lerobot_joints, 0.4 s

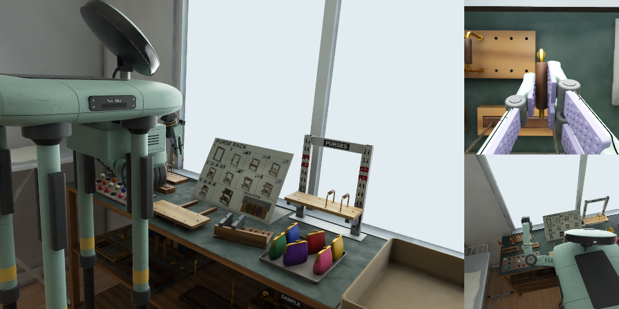R joints -85 92 67 91 90 92 -7, 711 345 957, 35 0 -94, -1 -100 0, 10. Torso joints 598. Base. Camera -483 -876 1354, 78 58 -23, 61 -79 6
{"j1.pos": -84.6, "j2.pos": 92.5, "j3.pos": 67.0, "j4.pos": 91.1, "j5.pos": 89.6, "j6.pos": 92.5, "j7.pos": -6.6, "grip.pos": 8, "t1.pos": 597.6, "forward.pos": 0.0, "left.pos": 0.0, "turn_left.pos": 0.0}

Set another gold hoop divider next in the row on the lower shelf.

{"j1.pos": -86.0, "j2.pos": 93.9, "j3.pos": 62.5, "j4.pos": 106.1, "j5.pos": 85.3, "j6.pos": 96.2, "j7.pos": -21.2, "grip.pos": 0, "t1.pos": 600.2, "forward.pos": 0.0, "left.pos": 0.0, "turn_left.pos": 0.0}
